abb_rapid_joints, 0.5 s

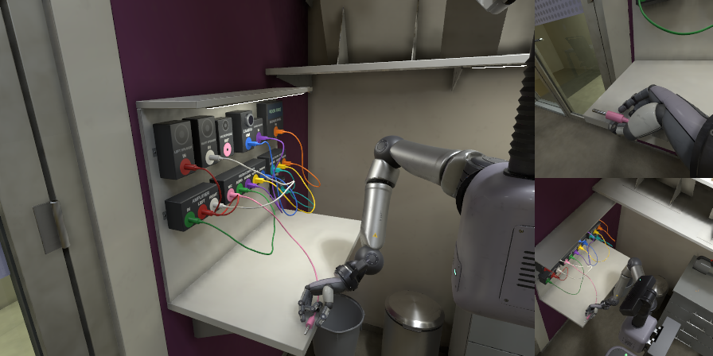R joints 101 48 23 126 124 -41 -157, 382 -33 11, 1 82 -57, 100 0 1, 12, tips 12 22 104, 13 56 105, 6 37 62, -8 34 55. Torso joints 801. Base. Camera 192 539 534, 43 -85 -30, -90 -44 -4
MoveAbsJ [100.6,48.3,23.1,126.1,124.4,-40.7,-157.0], vmax, fine, tool0;
g_MoveTo 12.3;
Set_thumb [12.4,21.6,104.3];
Set_index [12.7,56.2,104.9];
Set_middle [5.5,36.8,62.5];
Set_ring [-8.4,33.7,55.3];
Set_torso [800.9];
Set_base [0.0,0.0,0.0];

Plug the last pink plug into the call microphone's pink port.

MoveAbsJ [100.1,48.2,23.3,125.8,124.0,-40.5,-156.4], vmax, fine, tool0;
g_MoveTo 0.6;
Set_thumb [12.6,29.8,104.3];
Set_index [13.2,48.5,105.5];
Set_middle [5.5,36.7,62.0];
Set_ring [-8.3,33.9,55.7];
Set_base [0.1,0.0,0.0];
